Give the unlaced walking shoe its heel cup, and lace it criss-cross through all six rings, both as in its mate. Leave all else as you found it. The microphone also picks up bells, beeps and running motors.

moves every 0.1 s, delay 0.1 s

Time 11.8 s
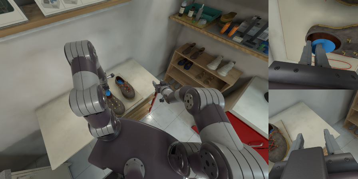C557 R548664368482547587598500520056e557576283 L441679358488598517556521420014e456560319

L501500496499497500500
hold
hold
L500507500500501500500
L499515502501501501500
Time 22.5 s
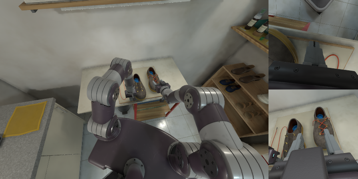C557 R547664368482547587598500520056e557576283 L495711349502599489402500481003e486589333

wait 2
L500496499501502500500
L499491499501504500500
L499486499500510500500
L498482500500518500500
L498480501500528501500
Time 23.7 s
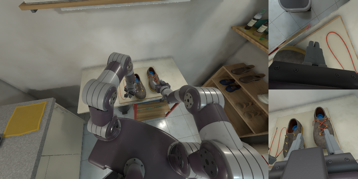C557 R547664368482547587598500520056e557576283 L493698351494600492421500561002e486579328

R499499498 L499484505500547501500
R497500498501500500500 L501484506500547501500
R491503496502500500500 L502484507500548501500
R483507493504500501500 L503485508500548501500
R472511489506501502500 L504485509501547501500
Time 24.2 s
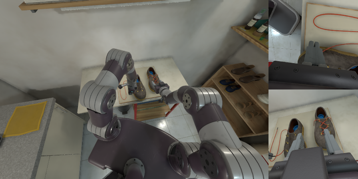C557 R545665367482545588598500520056e556577283 L493690355489599500496500600002e486572325

R463515486508501502500e476519510 L504484508501547500500e500494496
R460517484509500501500e471521514 L506485508500547500500e498494495
R460517484508500501500e469522511 L509487508500546501500e501492496
R463515485505500501500e470520503 L517489509500543501500e506494500
R467513486503500501500e473518498 L525492510500540500500
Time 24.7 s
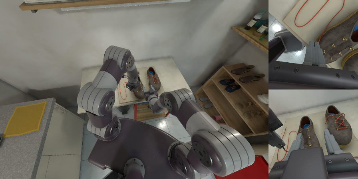C557 R526674360483533593598500518056e544587288 L497683360492599508573500568002e487567322

R472511490e479514497 L531495509500535500500
R477509494e482510499 L531497508501530500500
R484505499 L525498506501521500500
R490503503 L516499504500513499500
R494501505 L508499501500506499500
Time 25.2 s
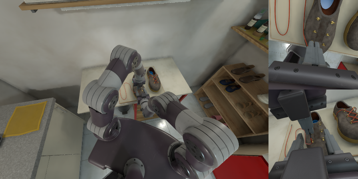C557 R514678357483531594598500518056e532593287 L511681365497599511598500522002e492567323

R498500504 L503499500500502500500
hold
hold
R500498499
hold
R500499499
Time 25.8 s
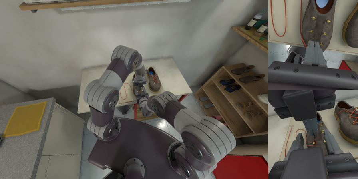C557 R513679359483531593598500518056e532594288 L512681365498599511598500518002e493568323

hold
hold
R500500499
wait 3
R500501499500500500460
R500502499500500500460
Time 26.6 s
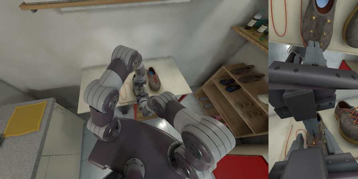C557 R513679359483531593598500518056e532594288 L512681365498599511598500518002e493568323

R500502499500500500463
hold
hold
R500499498500500500490
hold
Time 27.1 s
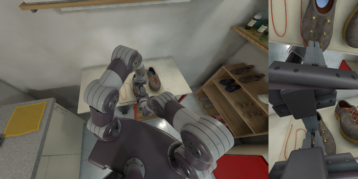C557 R513680359483531593598500518010e532595288 L512681365498599511598500518002e493568323

hold
hold
R500499499 L501499499501500499524
hold
L500499499500500500500
hold
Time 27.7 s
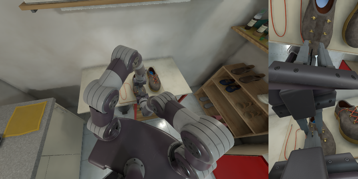C557 R513680359483531593598500518002e532595288 L512681365498599511598500518026e493568323

R500501498 L500501500
R499505497 L498504501
R497511495 L496509503
R496517494 L494514505
R496518495 L494517505
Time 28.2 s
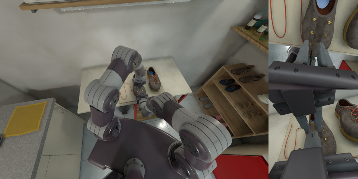C557 R512682358483531593598500518002e531597289 L511683366498599511598500518026e493569325

R497516497 L497516503
R499513497 L499512500
R500509497 L500507499
R500504498 L500503498
L500501498
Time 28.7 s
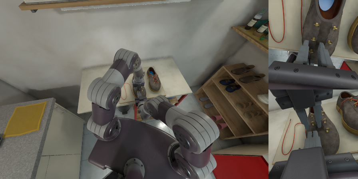C557 R511690357483531593598500518002e529605289 L509691368498599511598500518026e494575328

hold
hold
hold
R501499500 L500500499502500500485
R500500502 L500501499504500501500
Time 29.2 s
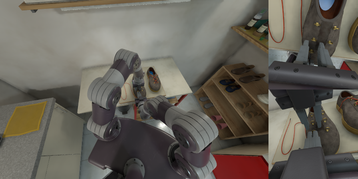C557 R511691357483531593598500518002e529605289 L509691368498599511598500518026e494575328

R499501504502500501500 L500501498506500502500
R499501505504500501500 L500501498507500501500
R499500506506500501500 L500501498506500501500
R499499506507500501500 L500501498504500501500
R499499505507500501500 L501500499503500500500
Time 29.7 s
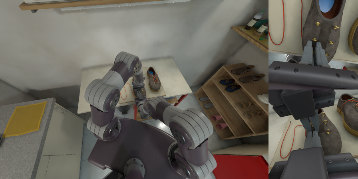C557 R510692360482525595598500518002e529609291 L509692367496598521598500518011e494576325

R500499504505500501500
hold
L500499499
hold
L500499499500500500489
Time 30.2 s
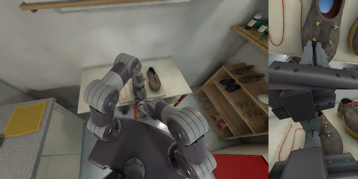C557 R510692362482519596598500518002e529613291 L509693367496597523598500518011e494577324

hold
hold
hold
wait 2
R500499498500500500510
R500499499500500500508
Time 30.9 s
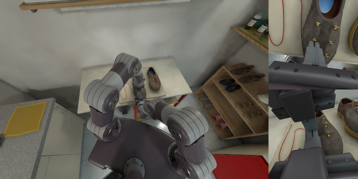C557 R510692362482519596598500518003e529613291 L509693368496597522598500518002e494577324

R500499499
hold
R501498496
R502497492498500500500
R502494487496500499540 L501498498505500502500
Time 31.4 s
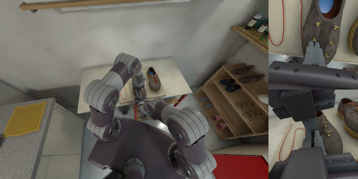C557 R510691361482520596598500518010e529613291 L509693368496597522598499518002e494577324

R503491482493500499540 L501496498513500503500
R503490481493500499531 L500494497519500504500
R503491485495500499500 L499493497522500505500
R502493494497500499500 L500493501519499504500e495517470
R501492505 L500493505512500502500e500506490
